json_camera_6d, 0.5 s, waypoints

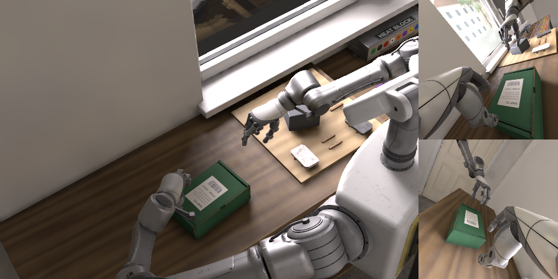R 146 5 1893, -24 72 65, -91 7 -41, 38, tips 12 13 134, 16 89 135, 7 47 80, -11 44 71. L -79 166 1798, 13 38 92, -13 92 -36, 60, tips 12 -13 134, 26 -89 136, 7 -89 135, -11 -43 72. Base. Camera 2383, -8 -65 -75
{"right": {"position": [0.146, 0.005, 1.893], "rotation": [0.341, 0.692, -0.637, -0.908, 0.066, -0.414], "gripper": 0.038, "thumb": [0.012, 0.013, 0.134], "index": [0.016, 0.089, 0.135], "middle": [0.007, 0.047, 0.080], "ring": [-0.011, 0.044, 0.071]}, "left": {"position": [-0.079, 0.166, 1.798], "rotation": [0.983, 0.067, -0.169, -0.126, 0.923, -0.363], "gripper": 0.060, "thumb": [0.012, -0.013, 0.134], "index": [0.026, -0.089, 0.136], "middle": [0.007, -0.089, 0.135], "ring": [-0.011, -0.043, 0.072]}, "base": [0.000, 0.000, 0.000]}

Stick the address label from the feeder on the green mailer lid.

{"right": {"position": [0.146, 0.005, 1.893], "rotation": [0.341, 0.691, -0.637, -0.908, 0.066, -0.413], "gripper": 0.039, "thumb": [0.012, 0.014, 0.134], "index": [0.016, 0.088, 0.135], "middle": [0.007, 0.047, 0.079], "ring": [-0.011, 0.043, 0.070]}, "left": {"position": [-0.160, 0.223, 1.742], "rotation": [0.890, 0.285, -0.357, -0.390, 0.879, -0.273], "gripper": 0.060, "thumb": [0.012, -0.013, 0.134], "index": [0.026, -0.089, 0.136], "middle": [0.007, -0.089, 0.135], "ring": [-0.011, -0.043, 0.071]}, "base": [0.000, 0.000, 0.000]}
